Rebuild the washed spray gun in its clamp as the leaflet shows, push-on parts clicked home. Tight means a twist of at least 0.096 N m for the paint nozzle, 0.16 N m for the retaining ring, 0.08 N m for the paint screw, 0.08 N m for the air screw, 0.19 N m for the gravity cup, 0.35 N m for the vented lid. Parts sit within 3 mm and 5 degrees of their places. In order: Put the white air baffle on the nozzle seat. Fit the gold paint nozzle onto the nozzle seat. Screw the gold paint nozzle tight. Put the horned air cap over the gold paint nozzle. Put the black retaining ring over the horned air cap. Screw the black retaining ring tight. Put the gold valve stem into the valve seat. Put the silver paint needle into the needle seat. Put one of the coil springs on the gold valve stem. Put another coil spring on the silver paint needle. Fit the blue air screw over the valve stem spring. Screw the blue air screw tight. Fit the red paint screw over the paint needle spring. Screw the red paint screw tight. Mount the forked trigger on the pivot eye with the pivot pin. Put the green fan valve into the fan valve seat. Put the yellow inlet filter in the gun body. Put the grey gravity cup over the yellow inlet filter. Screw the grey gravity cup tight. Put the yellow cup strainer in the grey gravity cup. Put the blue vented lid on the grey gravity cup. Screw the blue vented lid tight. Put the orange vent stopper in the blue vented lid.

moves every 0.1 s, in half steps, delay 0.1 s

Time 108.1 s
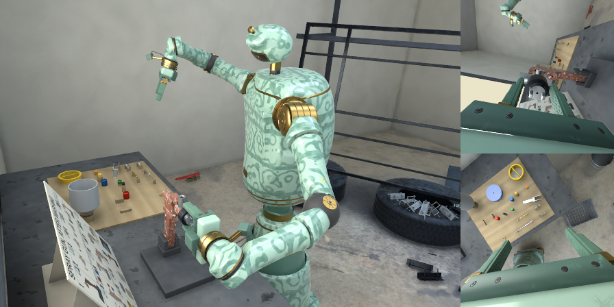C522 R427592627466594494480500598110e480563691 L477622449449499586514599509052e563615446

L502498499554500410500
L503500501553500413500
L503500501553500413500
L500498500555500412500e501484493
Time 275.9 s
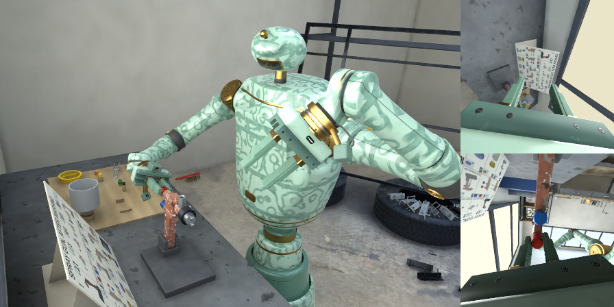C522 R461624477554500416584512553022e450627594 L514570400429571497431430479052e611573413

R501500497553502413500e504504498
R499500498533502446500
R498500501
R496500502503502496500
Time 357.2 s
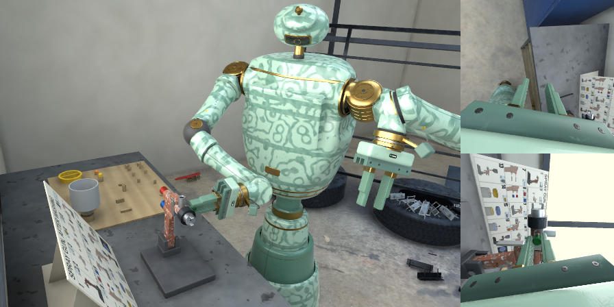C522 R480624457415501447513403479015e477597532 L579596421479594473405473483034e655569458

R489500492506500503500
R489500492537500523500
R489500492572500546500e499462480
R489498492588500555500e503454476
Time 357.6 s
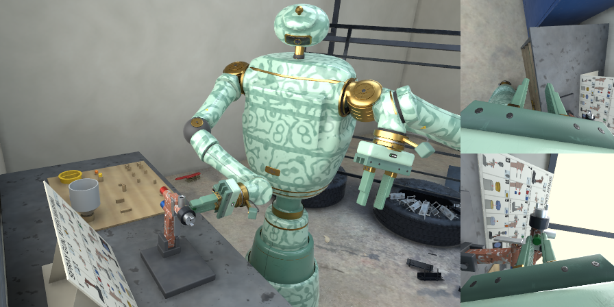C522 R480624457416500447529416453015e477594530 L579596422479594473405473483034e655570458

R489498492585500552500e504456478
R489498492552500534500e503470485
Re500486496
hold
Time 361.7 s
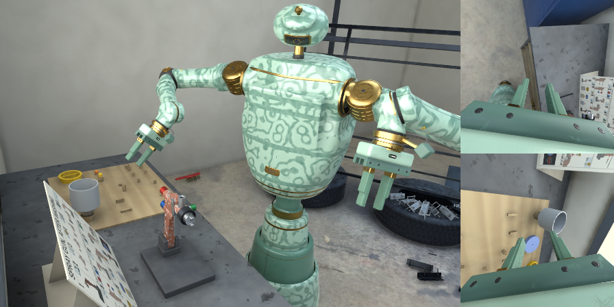C522 R418631542447578467453440435050e443568632 L579596421479594473405473483034e655569458

R422520575503518471500
R424524574503518471500
R426526573504518473500
R424528574507520474500
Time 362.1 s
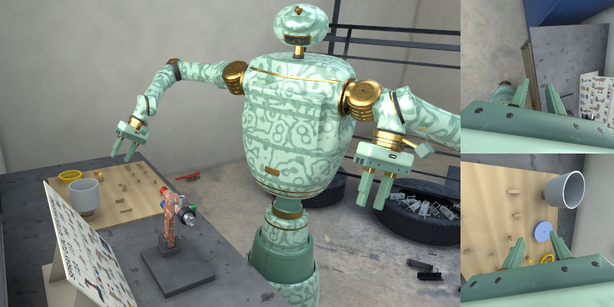C522 R401636559461589475433454441050e446563637 L579596421479594473405473483034e655569458

R428532572507520476500
R429536572507520476500
R429540572509520475500
R432546568510520476500
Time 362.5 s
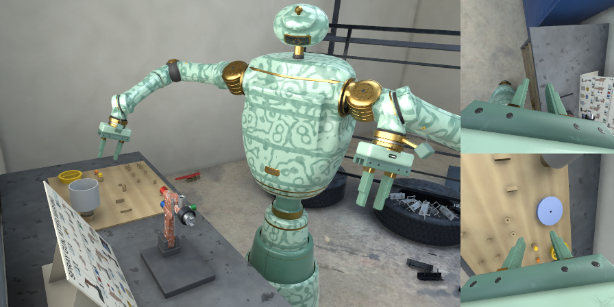C522 R384644575476596485418472451050e443567633 L579596421479594473405473483034e655569458

R440550561510522476500
R451550553511522478500e471542429
R468546542514522479500
R483534527513520482500
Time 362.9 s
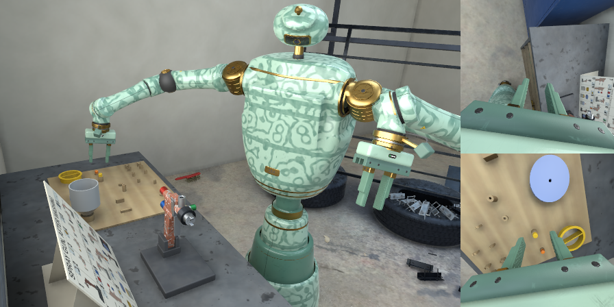C522 R372654588493600495407491463050e437576618 L579596421479594473405474483034e655569458

R495520512510512488500
R499504503
hold
hold
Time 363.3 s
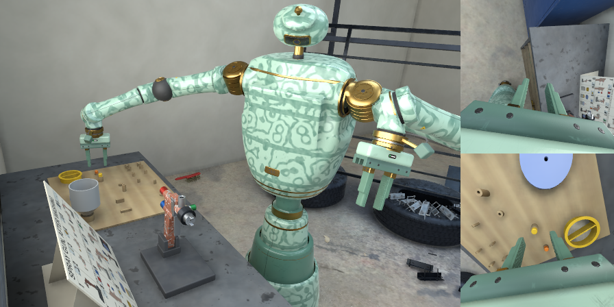C522 R371658590500600500405500470050e436579612 L579596421479594473405474483034e655569458

R503514501502500499479
R506530503
R508534502
R506532503
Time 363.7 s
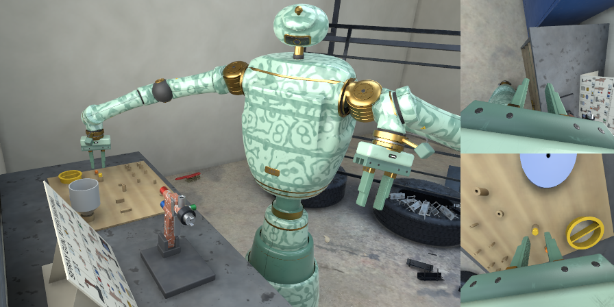C522 R372662590500600501405501470029e436582611 L579596421479594473405474483034e655569458

R505530502502500499500
R503526501
R500520500
R500514500
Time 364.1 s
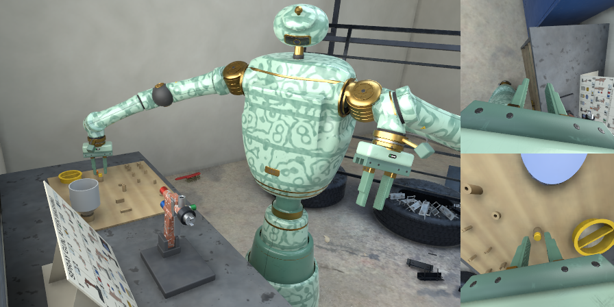C522 R373669591501600501405501470029e437585607 L579596421479594473405474483034e655569458

hold
hold
hold
R498500501500500500470
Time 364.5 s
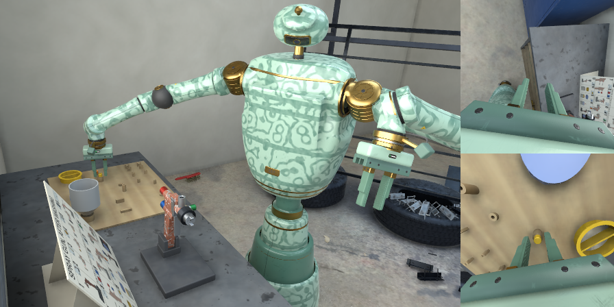C522 R373670591501600501405501470029e437586606 L579596421479594473405474483034e655569458

hold
hold
hold
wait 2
R501492502
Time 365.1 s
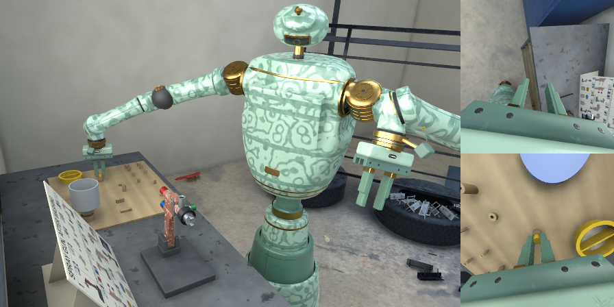C522 R372670591501600501405501470013e437586605 L579596421479594473405474483034e655569458

R501482502
R501474502
R502470499
R502468499
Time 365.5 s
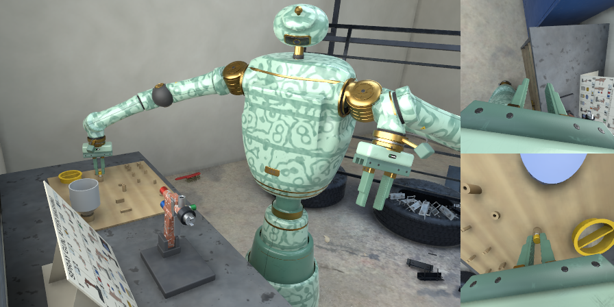C522 R372666591501600502405501470013e437583610 L579596421479594473405474483034e655569458

R504466495
R519454476500502500500
R536444453498504501500
R549440438499504498500
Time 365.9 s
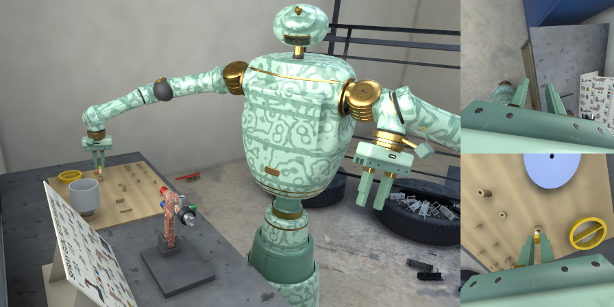C522 R375657587500600502404500471013e437577617 L579596421479594473405474483034e655569458

R554442431498504496500
R555446425499504498500
R555450425499504498500
R557452424499504498500
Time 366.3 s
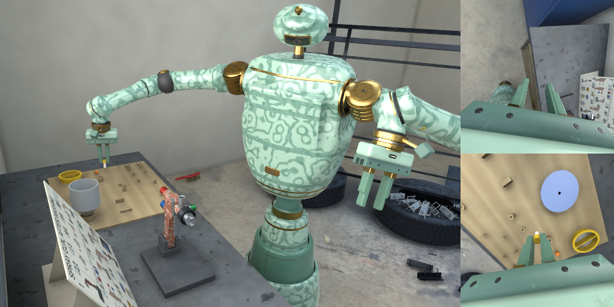C522 R387645572500600501403500474013e437572620 L579596421479594473405474483034e655569458

R559452423499504498500
R560454421499504498500e489488474
R560456421499504498500
R558456422501504497500
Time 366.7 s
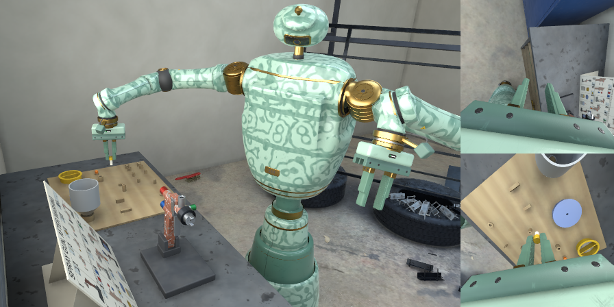C522 R399634555500600501403500477013e436570616 L579596421479594473405474483034e655570458

R560456421501504497500
R560458421499504498500
R560460421499504498500
R560462421499504498500
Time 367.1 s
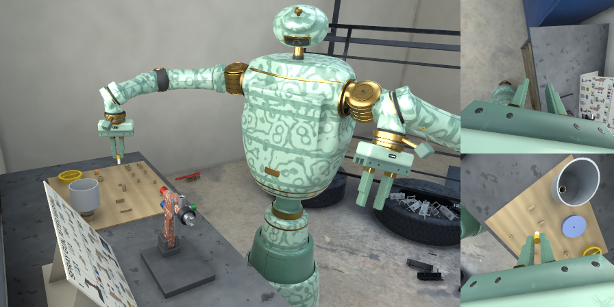C522 R412625538500600501402500480013e433569605 L579596421479594473405474483034e655570458

R560462421499504498500
R560462421
R560464421500504500500
R562464420
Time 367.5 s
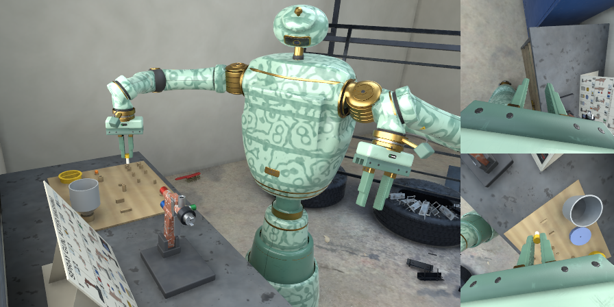C522 R425617520501600501401501483013e432566590 L579596421479594473405474483034e655570458

R562464420499504498500
R560466421499504498500
R560468421498504501500
R562468420498504501500
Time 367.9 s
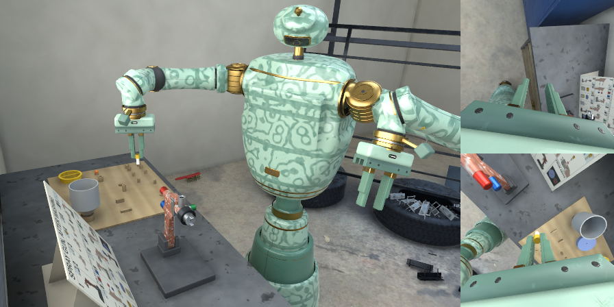C522 R438609502501600501401501486013e435561572 L579596421479594473405474483034e655570458

R562468421499504498500
R563470419499504498500
R562472420498504501500
R562476420
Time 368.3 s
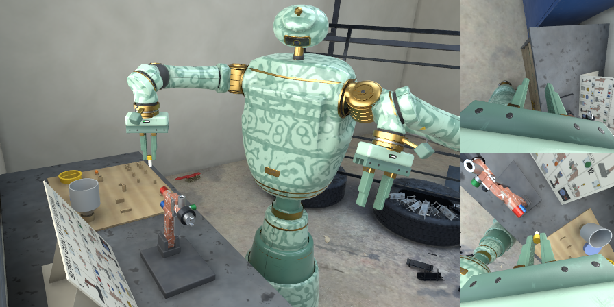C522 R451603485501600501401501490013e443556553 L579596421479594473405474483034e655570458

R561478418498504501500
R561482418497504499500
R562486417497504499500
R557498424498504501500
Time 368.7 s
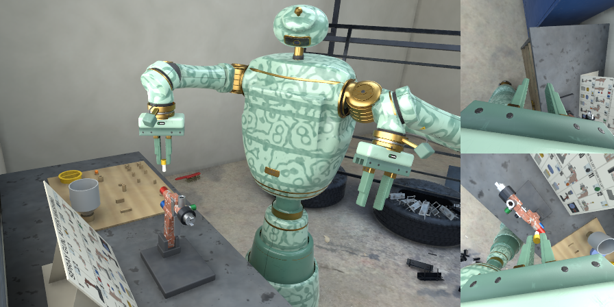C522 R465599466501600501400501493013e458552535 L579596421479594473405474483034e655570458

R549508435498504501500
R535520454
R518526474498502501500
R506518490498502501500
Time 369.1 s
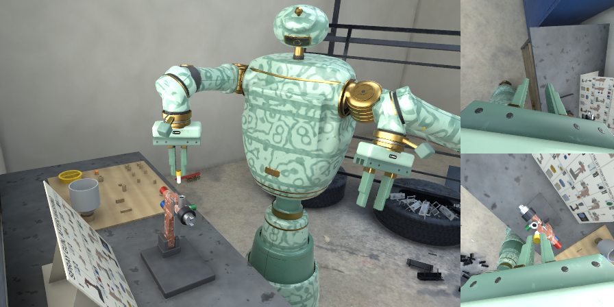C522 R474601454501600501400501495013e471554525 L579596421479594473405474483034e655570458

hold
hold
hold
R500518504
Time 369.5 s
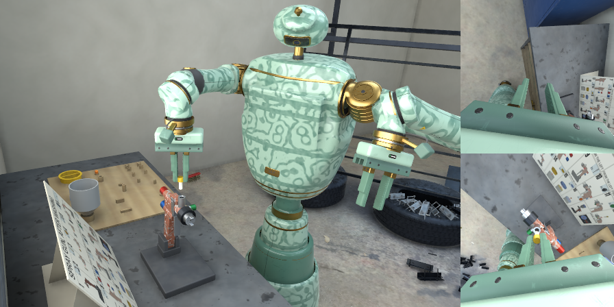C522 R475603453501600500400501496013e472555525 L579596421479594473405474483034e655570458

R501534506
R498528505
R499516503
R501512502
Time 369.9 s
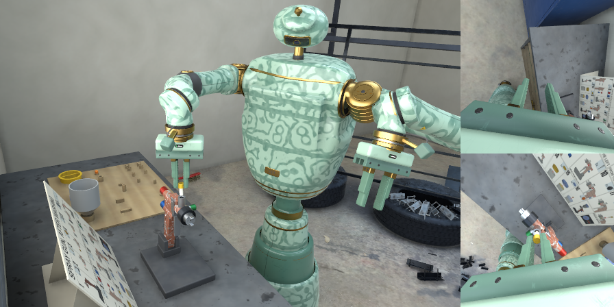C522 R474608454501600500400501496013e469558526 L579596421479594473405474483034e655570458

R503510501
hold
hold
hold
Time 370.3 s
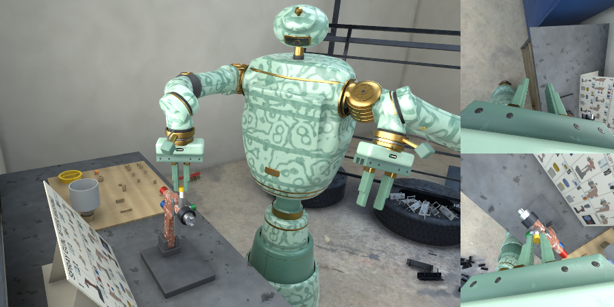C522 R475610454501600500400501496013e469559526 L579596421479594473405474483034e655570458

hold
R498510501
R498520501
R500510500
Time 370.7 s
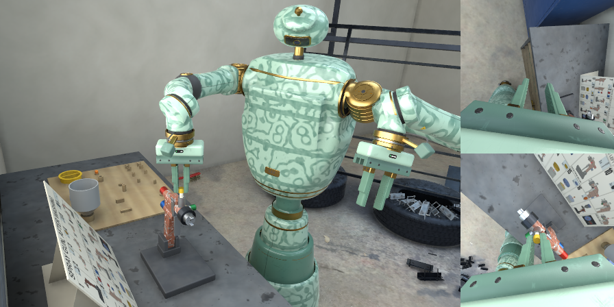C522 R475612454501600500400501496013e469560526 L579596421479594473405473483034e655570458

R500494500
hold
hold
hold
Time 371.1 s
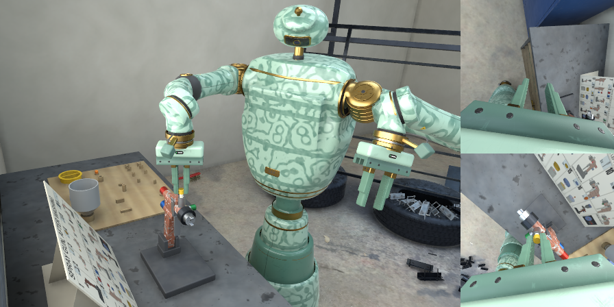C522 R475611454501600500400501496013e469560526 L579596421479594473405474483034e655570458

R498504501
R498510501
R500516500
R500516500
R498510501
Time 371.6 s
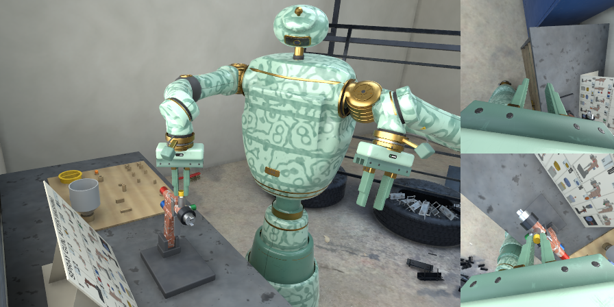C522 R475614454501600500400501496013e469561526 L579596421479594473405473483034e655570458

hold
R498504501
hold
R498504501500500500516
hold
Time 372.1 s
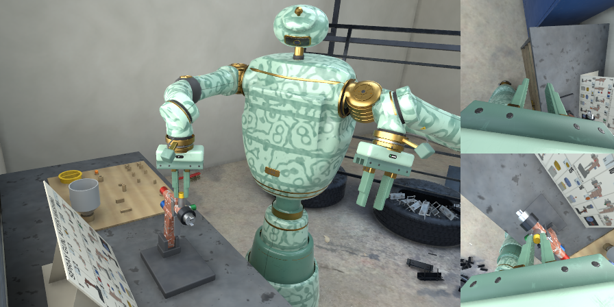C522 R475614454501600500400501496015e469561526 L579596421479594473405473483034e655570458

R498500501
R500486500
R501476502
R501470502
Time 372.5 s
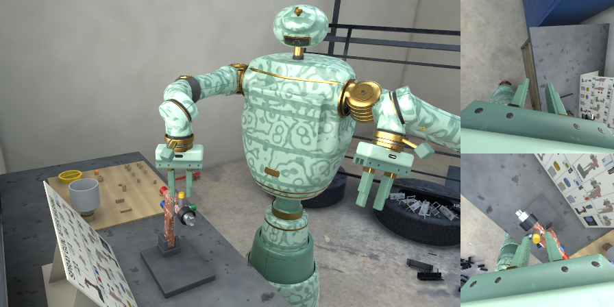C522 R475612454501600500400501496029e469560526 L579596421479594473405474483034e655570458

R501468502
R500480500
hold
R503498501
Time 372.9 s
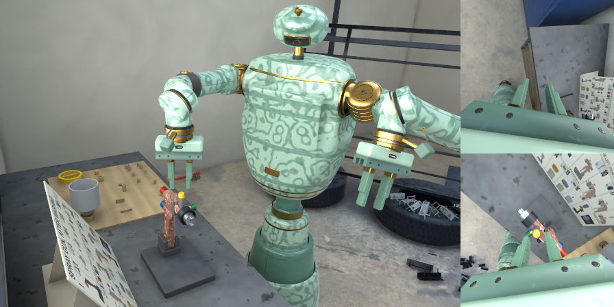C522 R475608454501600500400501496029e470558526 L579596421479594473405474483034e655570458

hold
R496496505500502500540
R469484523500516500540
R439472544500530500540
R419478557500538500540
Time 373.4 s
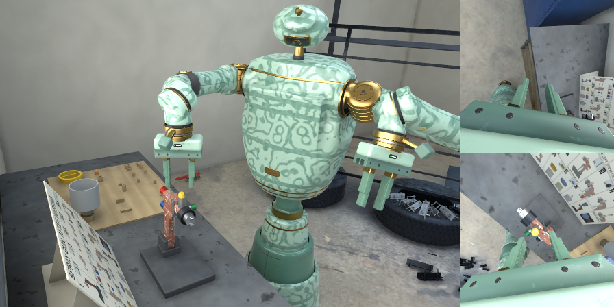C522 R470606457500600500400500504069e463556531 L579596421478594473405473483034e655570458

R412490560502538499539
R413500562502538499500
R415506561500538500500
R411512563500538500500
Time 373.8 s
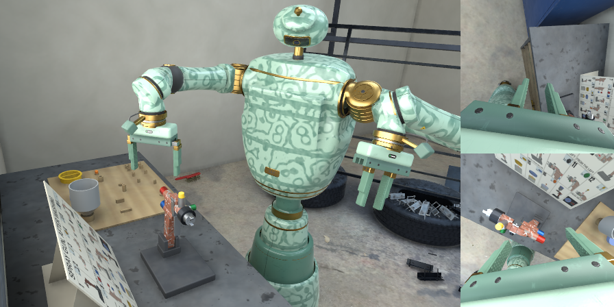C522 R452604470500600500405500533110e449555544 L579596421479594473405473483034e655570458

R413516562502536499500
R413520562502536499500
R417522560500536500500
R417526560500538500500
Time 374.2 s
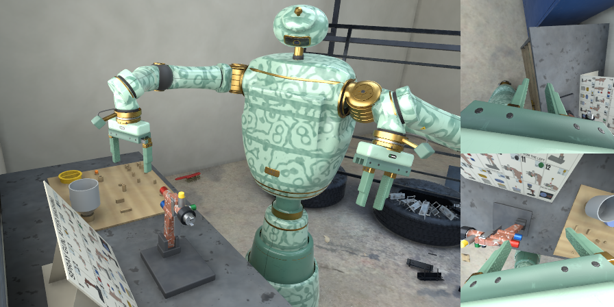C522 R432608483501600500418501558110e441557557 L579596421479594473405473483034e655570458

R415528561500538500500
R416530558500536500500
R417534558501536502500
R420538558501538502500e488510529
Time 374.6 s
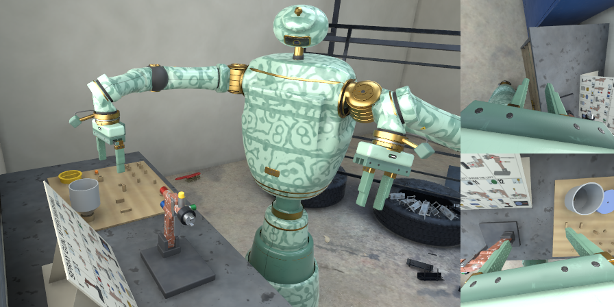C522 R414615496501600500438501578110e436561566 L579596421479594473405473483034e655570458

R420540558500538500500
R421544556500536500500
R424550554500536500500
R432552547501538502500
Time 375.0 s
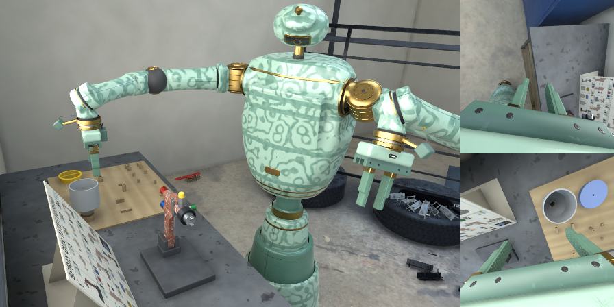C522 R396624509501600500463500593110e436565569 L579596421479594473405474483034e655569458

R444550539501536502500
R460542528499536503500
R475532518499534503500
R488518507500522500500
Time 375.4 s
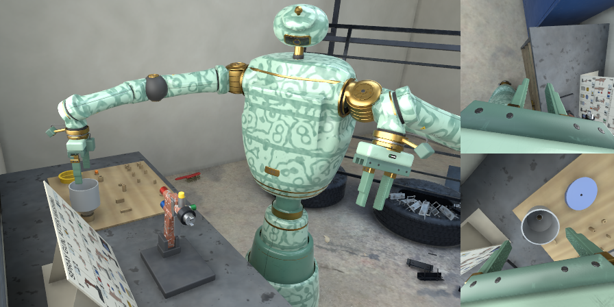C522 R385635517501600500490500600110e437570567 L579596421479594473405474483034e655569458

hold
hold
hold
R505524504501498502500
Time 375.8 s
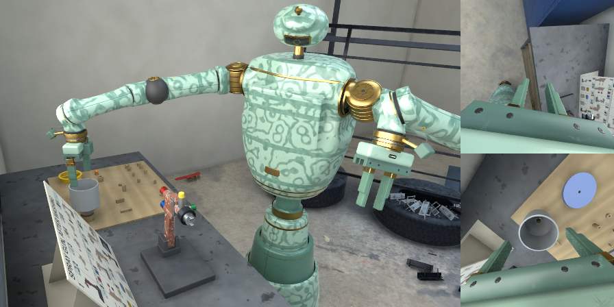C522 R384636517501600500497500600110e438571565 L579596421479594473405474483034e655569458

R507546505
R505546504
R501532502
R500520500
